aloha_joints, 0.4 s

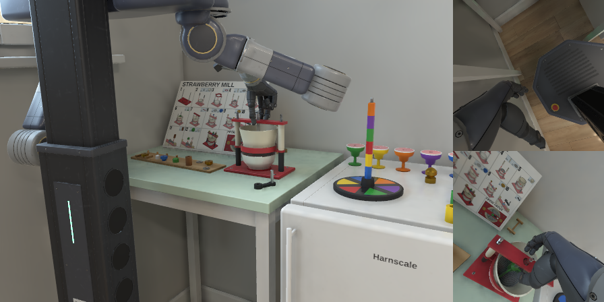R joints 67 67 -88 130 39 -90 62, 413 -213 1020, 1 -1 -100, 99 -11 1, 46, tips 16 16 125, 24 77 126, 7 77 126, -10 41 63, -21 39 58. L joints 5 -30 0 75 0 -50 1, 87 194 578, -67 -6 -74, -74 -6 67, 96, tips 15 12 123, 21 -106 124, 4 -106 125, -13 -107 122, -28 -104 102. Torso joints 635. Base. Camera -786 -679 1218, 88 43 -23, 43 -90 -3
[0.079, -0.527, -0.002, 1.314, 0.001, -0.873, 0.009, 1.00, 0.015, 0.012, 0.123, 0.021, -0.106, 0.124, 0.004, -0.106, 0.125, -0.013, -0.107, 0.122, -0.028, -0.104, 0.102, 1.166, 1.174, -1.537, 2.271, 0.676, -1.564, 1.085, 0.47, 0.016, 0.016, 0.125, 0.024, 0.077, 0.126, 0.007, 0.077, 0.126, -0.010, 0.041, 0.063, -0.021, 0.039, 0.058, 0.635, 0.000, 0.000, 0.000]

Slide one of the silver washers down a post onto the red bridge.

[0.079, -0.526, -0.002, 1.314, 0.001, -0.873, 0.009, 1.00, 0.015, 0.012, 0.123, 0.021, -0.106, 0.124, 0.004, -0.106, 0.125, -0.013, -0.107, 0.122, -0.028, -0.104, 0.102, 1.137, 1.216, -1.435, 2.276, 0.771, -1.609, 1.061, 0.48, 0.016, 0.016, 0.125, 0.024, 0.076, 0.126, 0.007, 0.077, 0.126, -0.010, 0.040, 0.066, -0.021, 0.039, 0.060, 0.635, 0.000, 0.000, 0.000]
